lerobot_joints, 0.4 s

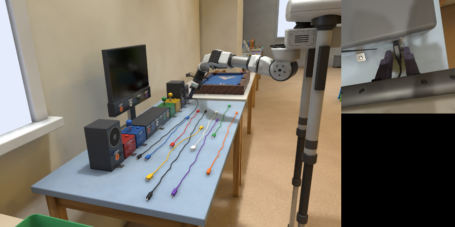R joints 18 98 118 55 -87 -65 -77, 828 -452 51, 43 0 -90, 0 -100 0, 23. Torso joints 593. Base. Camera 301 1341 500, 34 -89 -29, -94 -34 -6
{"j1.pos": 18.1, "j2.pos": 98.1, "j3.pos": 117.7, "j4.pos": 55.3, "j5.pos": -87.4, "j6.pos": -64.9, "j7.pos": -77.3, "grip.pos": 21, "t1.pos": 592.7, "forward.pos": 0.0, "left.pos": 0.0, "turn_left.pos": 0.0}

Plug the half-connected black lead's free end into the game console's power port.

{"j1.pos": 11.1, "j2.pos": 105.7, "j3.pos": 118.2, "j4.pos": 70.3, "j5.pos": -89.1, "j6.pos": -66.1, "j7.pos": -86.9, "grip.pos": 21, "t1.pos": 592.2, "forward.pos": 0.1, "left.pos": 0.0, "turn_left.pos": 0.0}
